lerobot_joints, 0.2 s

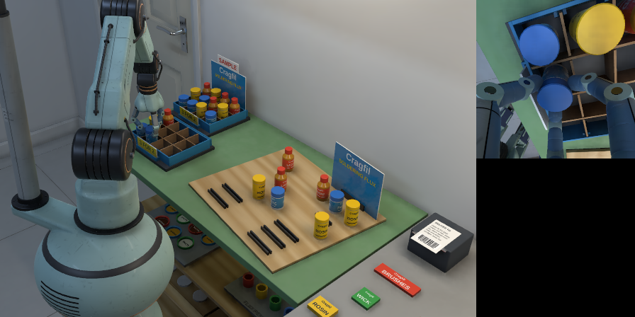R joints -26 46 89 -1 40 92, 501 258 76, 0 3 -100, 42 -91 -2, 34, tips 0 -25 146, 21 12 146, -23 12 146. Torso joints 323. Base. Camera -823 -794 1064, 73 40 -55, 48 -88 0
{"j1.pos": -26.4, "j2.pos": 46.3, "j3.pos": 89.4, "j4.pos": -0.6, "j5.pos": 40.2, "j6.pos": 91.8, "grip.pos": 24, "thumb_x.pos": 0.0, "thumb_y.pos": -25.4, "thumb_z.pos": 145.7, "index_x.pos": 21.2, "index_y.pos": 12.2, "index_z.pos": 145.5, "middle_x.pos": -22.6, "middle_y.pos": 12.4, "middle_z.pos": 146.1, "t1.pos": 322.6, "forward.pos": 0.0, "left.pos": 0.0, "turn_left.pos": 0.0}

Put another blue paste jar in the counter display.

{"j1.pos": -26.4, "j2.pos": 47.4, "j3.pos": 89.4, "j4.pos": -0.5, "j5.pos": 39.0, "j6.pos": 91.6, "grip.pos": 14, "thumb_x.pos": 0.0, "thumb_y.pos": -18.4, "thumb_z.pos": 142.7, "index_x.pos": 13.2, "index_y.pos": 7.2, "index_z.pos": 142.5, "middle_x.pos": -13.6, "middle_y.pos": 6.4, "middle_z.pos": 142.0, "t1.pos": 322.6, "forward.pos": 0.0, "left.pos": 0.0, "turn_left.pos": 0.0}
